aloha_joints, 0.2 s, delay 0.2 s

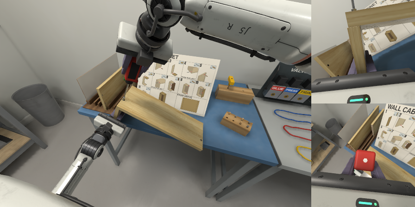R joints 105 -4 -81 78 -96 64 -118, 485 231 299, 35 55 -75, 50 -79 -35, 42. L joints -17 14 6 112 1 -5 -9, 538 327 71, 100 2 1, 2 -92 -39, 16. Torso joints 395. Base. Camera 148 27 502, 70 24 -67, 33 -94 0
[-0.300, 0.244, 0.098, 1.959, 0.014, -0.094, -0.154, 0.12, 1.829, -0.064, -1.409, 1.365, -1.678, 1.124, -2.062, 0.33, 0.395, 0.000, 0.000, 0.000]

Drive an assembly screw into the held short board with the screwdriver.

[-0.296, 0.214, 0.102, 1.963, 0.003, -0.109, -0.160, 0.00, 1.826, -0.078, -1.422, 1.354, -1.687, 1.125, -2.035, 0.25, 0.394, 0.000, 0.000, 0.000]
